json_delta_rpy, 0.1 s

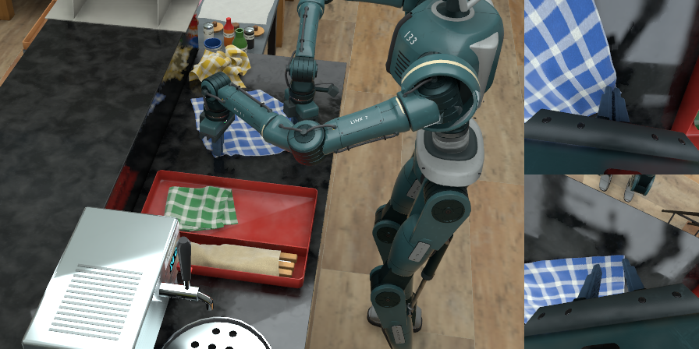R 374 63 36, 0 0 -100, -55 84 0, 38. L 583 140 14, 1 0 -100, 29 96 0, 2. Base. Camera 244 1690 1359, 10 -73 -67, -99 -15 1

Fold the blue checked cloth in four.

{"right": {"position": {"x": -0.3, "y": -0.4, "z": -2.6}, "rotation": {"roll": 0.0, "pitch": 0.0, "yaw": -2.0}}, "left": {"grip": 0.03}}
